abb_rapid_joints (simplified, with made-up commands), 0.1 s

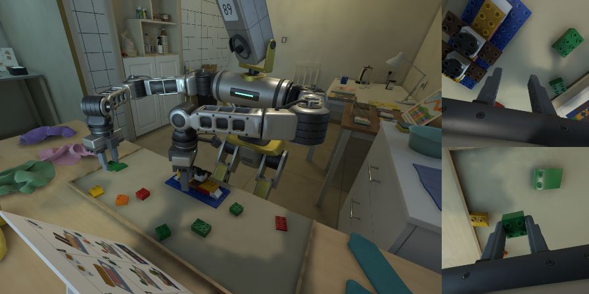R joints 80 54 -79 88 -96 92 -65, 492 -310 81, 1 0 -100, -99 -14 -1, 30. L joints 95 11 -95 87 -85 86 12, 437 -13 104, 0 0 -100, 89 45 -1, 41. Torso joints 313. Base. Camera 802 302 493, -76 -43 -49, -51 86 5
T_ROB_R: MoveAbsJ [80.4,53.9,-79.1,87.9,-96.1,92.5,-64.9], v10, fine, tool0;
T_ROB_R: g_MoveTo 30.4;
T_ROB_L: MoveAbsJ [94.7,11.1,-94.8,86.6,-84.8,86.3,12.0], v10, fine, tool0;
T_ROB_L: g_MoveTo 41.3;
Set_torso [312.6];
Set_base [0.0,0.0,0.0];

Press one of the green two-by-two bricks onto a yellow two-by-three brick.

T_ROB_R: MoveAbsJ [80.9,53.3,-78.4,98.4,-94.7,95.1,-51.8], v500, fine, tool0;
T_ROB_R: g_MoveTo 0.4;
T_ROB_L: MoveAbsJ [93.5,13.1,-95.9,79.2,-85.7,85.5,16.9], v300, fine, tool0;
